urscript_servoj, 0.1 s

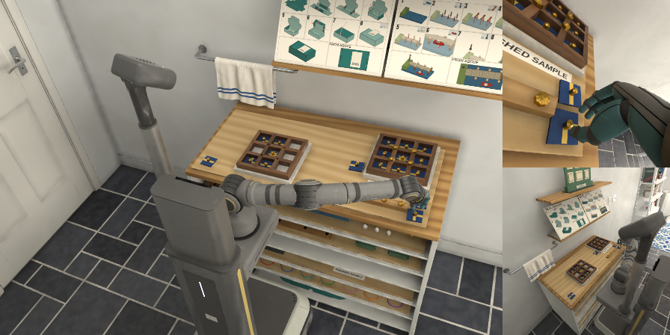R joints 89 74 56 42 -31 50 -40, 346 -559 57, 0 0 -100, 90 -43 0, 24, tips 13 22 104, 18 58 105, 3 58 106. Torso joints 445. Base. Camera -837 -626 1341, 63 38 -68, 43 -90 -11
servoj([1.5611, 1.2839, 0.9757, 0.7400, -0.5345, 0.8800, -0.6922])
rq_move(181)
set_thumb([0.013, 0.022, 0.104])
set_index([0.018, 0.058, 0.105])
set_middle([0.003, 0.058, 0.106])
set_torso([0.445])
set_base([0.000, 0.000, 0.0000])

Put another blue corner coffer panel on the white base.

servoj([1.5669, 1.2867, 0.9723, 0.7580, -0.5366, 0.8609, -0.6901])
rq_move(180)
set_thumb([0.013, 0.021, 0.104])
set_index([0.018, 0.057, 0.106])
set_middle([0.003, 0.058, 0.105])
